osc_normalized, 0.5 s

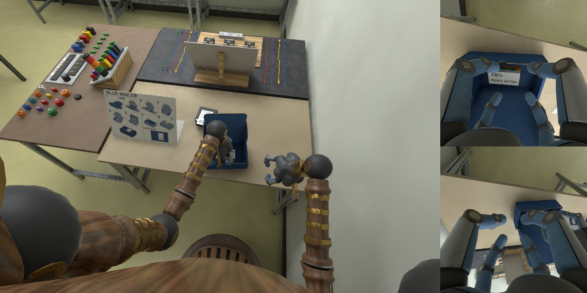R 495 -167 268, 31 28 -91, 47 78 41, 48, tips 0 -33 178, 33 0 179, 0 34 179, -34 0 179. L 591 93 148, 12 -2 -99, -83 54 -11, 81, tips 0 50 179, 51 0 178, 0 -51 179, -50 0 179. Base. Camera 99 9 1111, 49 8 -87, 16 -99 0

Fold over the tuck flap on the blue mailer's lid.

[0.242, 0.287, 0.035, -0.116, -0.056, -0.050, 0.51, 0.000, 0.000, 0.000, 0.000, 0.000, 0.000, 0.000, 0.000, 0.000, 0.000, 0.000, 0.000, -0.211, 0.233, 0.014, -0.386, 0.139, 0.307, 0.23, 0.000, -0.024, 0.000, -0.001, 0.000, -0.001, 0.000, -0.001, 0.005, -0.002, 0.000, 0.000, 0.000, 0.000, 0.000]
